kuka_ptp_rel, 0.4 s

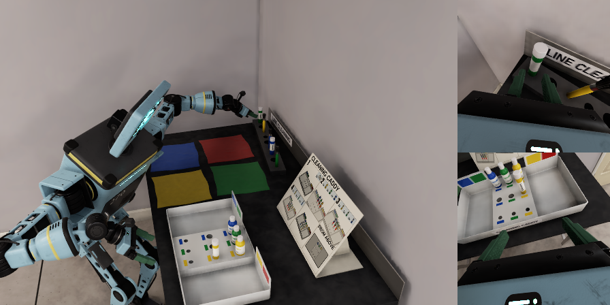R joints 128 87 -82 136 -91 50 -166, 467 -272 153, 61 48 -64, 62 -78 0, 110. L joints 110 113 -88 73 -113 33 -144, 280 936 91, 42 70 -57, 85 -52 -1, 35. Torso joints 340. Base. Camera 1242 -1085 1216, -42 74 -53, 88 48 -2

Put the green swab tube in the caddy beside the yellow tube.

R: PTP_REL {A1 0.00, A2 0.05, A3 0.01, A4 0.03, A5 0.02, A6 -0.01, A7 -0.02}
L: PTP_REL {A1 -0.36, A2 -6.08, A3 0.47, A4 -10.64, A5 7.30, A6 -1.33, A7 -8.28}
